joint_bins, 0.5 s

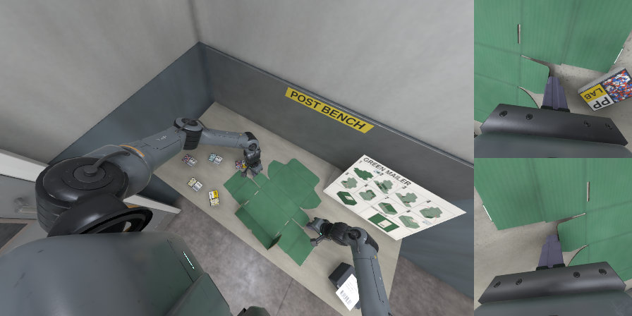R joints 45 25 -73 48 -56 -12 96, 495 -201 31, -2 22 -97, -6 97 22, 0. L joints 45 30 -80 61 -52 -13 111, 472 200 33, 1 -22 -98, -6 97 -22, 0. Torso joints 632. Base. Camera 198 45 941, 26 30 -92, 76 -65 0

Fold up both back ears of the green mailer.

124 129 139 126 126 151 120 2 126 132 130 131 137 155 124 0 128 128 128 128
